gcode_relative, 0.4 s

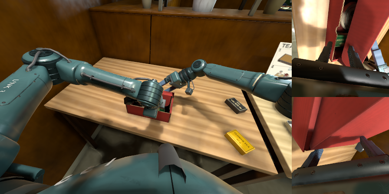R 564 3 104, -3 73 -68, -55 55 63, 100. L 432 27 116, 52 -5 -85, 84 -10 53, 43. Base. Head 9 46. Camera 109 13 503, 69 11 -71, 16 -99 0

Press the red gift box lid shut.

T1 G91 G1 X-6.5 Y1.6 Z-6.2 A-6.1 B-6.3 C4.7 S99.8
T2 G91 G1 X-12.5 Y0.8 Z-19.8 A0.2 B-0.2 C0.0 S43.5
